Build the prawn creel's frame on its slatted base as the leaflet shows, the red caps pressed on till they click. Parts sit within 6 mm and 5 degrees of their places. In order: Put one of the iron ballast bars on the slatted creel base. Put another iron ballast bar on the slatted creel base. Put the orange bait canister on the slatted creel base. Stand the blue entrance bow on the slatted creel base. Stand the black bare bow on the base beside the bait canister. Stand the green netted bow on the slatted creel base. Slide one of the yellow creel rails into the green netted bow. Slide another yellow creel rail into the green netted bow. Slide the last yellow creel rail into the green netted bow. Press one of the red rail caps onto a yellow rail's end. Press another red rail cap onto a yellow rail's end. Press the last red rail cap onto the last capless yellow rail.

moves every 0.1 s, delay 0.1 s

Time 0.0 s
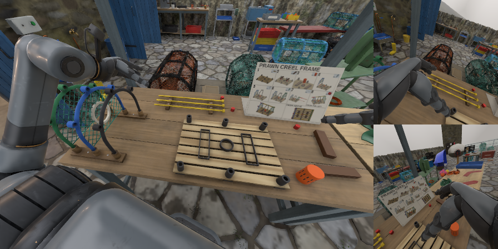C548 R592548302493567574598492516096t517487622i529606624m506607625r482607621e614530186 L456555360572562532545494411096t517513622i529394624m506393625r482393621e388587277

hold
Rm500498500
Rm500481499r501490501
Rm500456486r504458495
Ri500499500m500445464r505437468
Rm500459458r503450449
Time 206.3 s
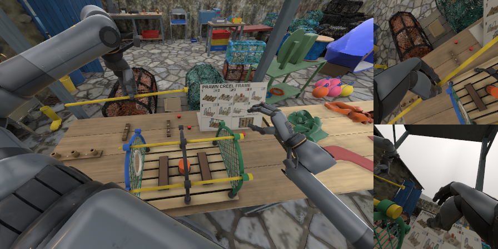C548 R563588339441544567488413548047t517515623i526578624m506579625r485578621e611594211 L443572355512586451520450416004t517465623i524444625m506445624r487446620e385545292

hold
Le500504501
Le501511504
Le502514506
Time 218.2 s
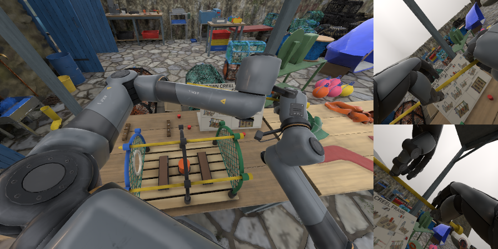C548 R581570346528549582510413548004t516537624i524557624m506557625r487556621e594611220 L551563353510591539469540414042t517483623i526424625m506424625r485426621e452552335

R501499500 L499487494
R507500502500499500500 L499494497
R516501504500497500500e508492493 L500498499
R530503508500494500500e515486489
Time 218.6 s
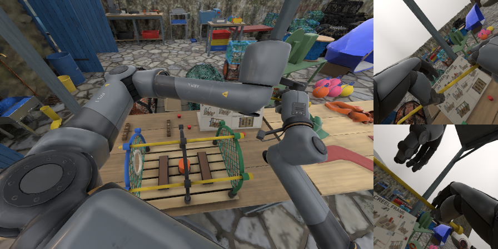C548 R584570346528549583509413548004t516537624i524557624m506557625r487556621e595610220 L550558351510591539469540414047t517485623i526422625m506421625r485421621e453550335

R542504511500491501500e519482489
R551504514500489501500e522480491
R553503515501488500500e522478496
R554503515501488500500
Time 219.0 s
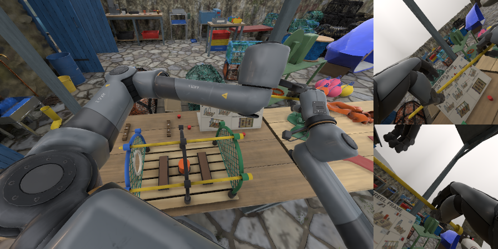C548 R605573353513549586501413549004t517537624i524557624m506557625r487555621e606601216 L551559351510591539468540414047t517485623i526422625m506421625r485421621e452550335

R554504515500488501500
R553504515500488501500
R553507514500489500500
R547519512501490500500
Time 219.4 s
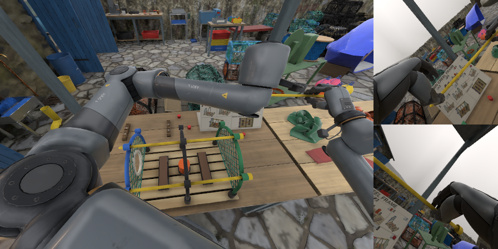C548 R625574359499549587493413549004t517537624i524557624m506557625r487555621e612592220 L551559351510591539469540414047t517485623i526422625m506421625r485421621e453550335

R538533510500492500500
R521545507500495500500
R507551503
R499553500
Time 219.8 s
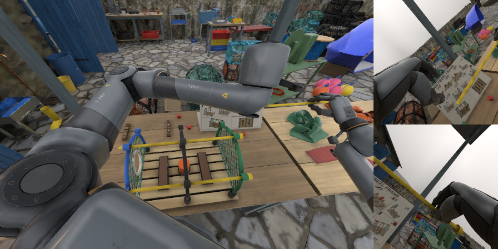C548 R638590363490548587488413547004t517537623i524557624m506557625r487555621e612589230 L550559351510591539468540414047t517485623i526422625m506421625r485421621e452550335

R497547499
R498534499
R499522500
R499510500
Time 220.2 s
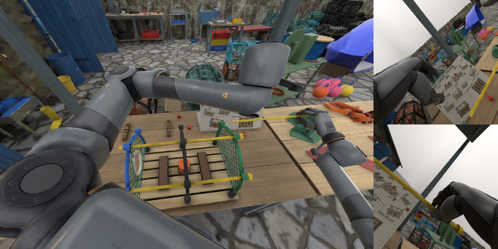C548 R638609363490548587488413547004t517537623i524557624m506557625r487555621e605597235 L551559351510591539468540414047t517485623i526422625m506421625r485421621e453550335

hold
R500499499
hold
hold
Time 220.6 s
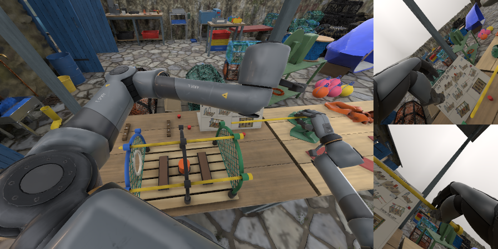C548 R638610363490548587488413547004t517537623i524557624m506557625r487555621e605597235 L551559351510591539468540414047t517485623i526422625m506421625r485421621e453550335

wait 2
R496501501
R492502502500501499500
R490503502500501498500
R491502502
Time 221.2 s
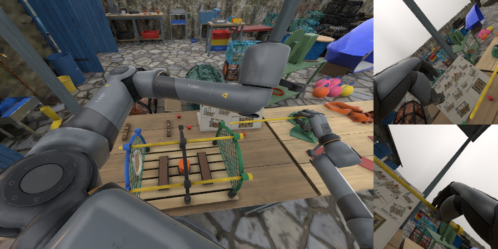C548 R636610363492549587487413547004t517537623i524557624m506557625r487555621e604599234 L551559351510591539468540414047t517485623i526422625m506421625r485421621e453550335

R494501501
R498500500500501500500
hold
hold
